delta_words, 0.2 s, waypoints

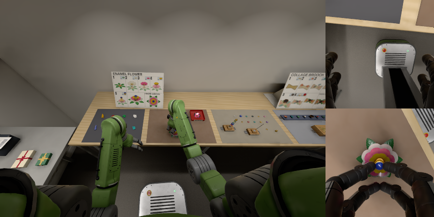R 76 707 382, 0 100 0, -57 0 -82, 9, tips 19 -13 146, 18 12 145, -18 6 145, -18 -7 144. L -201 645 224, 0 100 0, 100 0 6, 126, tips 18 74 147, 18 -74 147, -18 -74 147, -18 74 147. Base. Camera 748, 0 78 63, 100 0 0

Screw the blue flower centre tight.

R right 7 down 4 away 6 cw 29 close 9t500505498i500493498m500497499r500503499 L away 1 B501500500
